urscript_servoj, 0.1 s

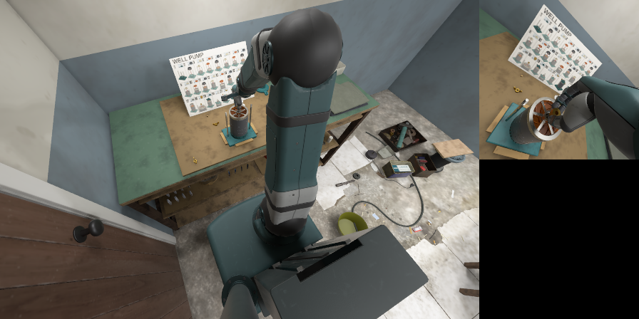R joints 13 17 120 6 0, 566 -103 219, 0 0 -100, 97 -22 0, 14, tips 15 31 124, 21 59 125, 5 60 126. Torso joints 692. Base. Head -24 60. Camera 1 145 797, 46 -21 -86, -41 -91 0
servoj([0.2306, 0.2918, 2.0948, 0.1110, -0.0062])
rq_move(218)
set_thumb([0.015, 0.031, 0.124])
set_index([0.021, 0.059, 0.125])
set_middle([0.005, 0.060, 0.126])
set_torso([0.692])
set_base([0.000, 0.000, 0.0000])
set_head([-0.4254, 1.0419])

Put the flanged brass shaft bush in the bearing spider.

servoj([0.2316, 0.3210, 2.0983, 0.0781, -0.0068])
rq_move(254)
set_thumb([0.015, 0.038, 0.122])
set_index([0.021, 0.057, 0.125])
set_middle([0.004, 0.055, 0.123])
